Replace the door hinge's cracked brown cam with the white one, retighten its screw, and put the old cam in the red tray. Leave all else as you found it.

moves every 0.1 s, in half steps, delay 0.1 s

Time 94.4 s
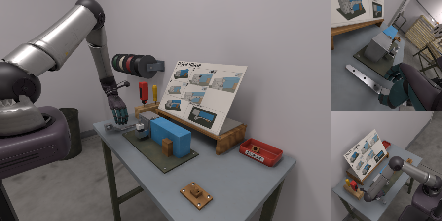C521 R440592451501600499562499421046t515516624i521577625m504578625r487577622l472580609e433474415

R500550498500502500500
R500538498
R500524498
hold
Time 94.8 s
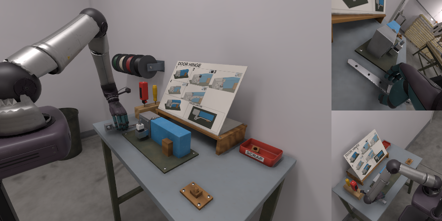C521 R440601452500600499561499420046t515516624i521577625m504578625r487577622l472580609e433481419

hold
Rt500512500i500488500m500489500r500488500l500487500
hold
Rt500512500i500488500m500488500r501488500l500487500
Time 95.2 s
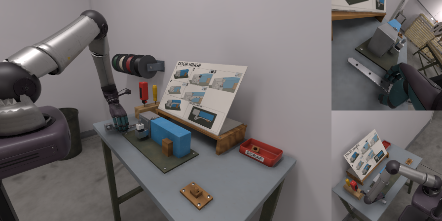C521 R440602452500600499560499420043t515517624i521575625m504575625r487575622l472577609e433481420

Rt500511500m500489500r501499500l500495500
Rt500510500i500502500m500495500l500495500
Rt501505499i500497499m500500499r500498499
Rt502516495i500490497m501497498r500497499
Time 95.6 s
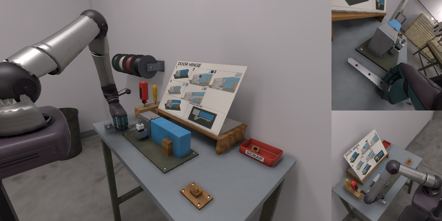C521 R440602452500600500561500420024t515526625i521566626m503564626r488566622l472564609e433481420

Rt503526490i499484495m501493496r500496499
Rt503528489i499484495m501492497r500497499
Rt503529489i499483495m500490497l501498500
hold
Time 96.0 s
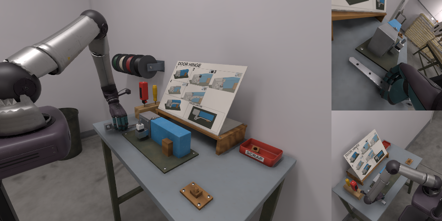C521 R440602452500600500561500420021t515528624i521564625m504564625r488564621l472563609e433481420

hold
Rt502529489
hold
R500500496
R500486496
R500470496
R502446496e504468478
R502424496e505454467
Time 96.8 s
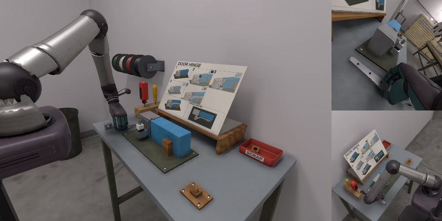C521 R440601452500600499561499420021t516528624i521564626m504564626r488564621l472562609e432480419

R502398496e502440456
R505382493504504500500e497428446
R513388485514510499500
R524406472524516498500
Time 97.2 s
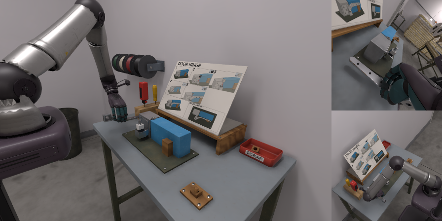C521 R440587451501600500560499420021t516528624i521564626m504564626r488564621l472562609e433471413

R531432463534522497500
R535448461538524497500
R537460461538526497500e477436426
R537464461538526495500e464440431
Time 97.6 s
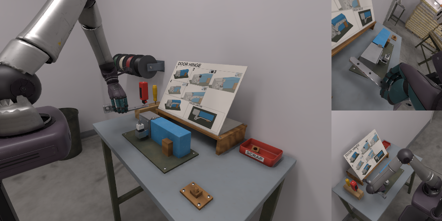C521 R445574447503599516551512415021t516528624i521564626m504564626r488564621l472562609e432458399

R537466461540528494500t500529489i499482494m501491496r500498500e456444432
R536466459540528494500e446448435
R536468459540526496500e438454439
R537468461540526496500e433460444
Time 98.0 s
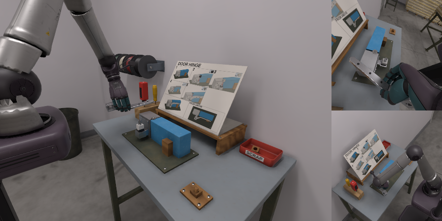C521 R451568442510592537538531413021t515528624i520564626m504564626r487564621l472562609e426448387

R537466461540526496500e433468448
R537468461540528496500e437474451
R535470461540528494500e442480457
R535476461540528494500e449486464
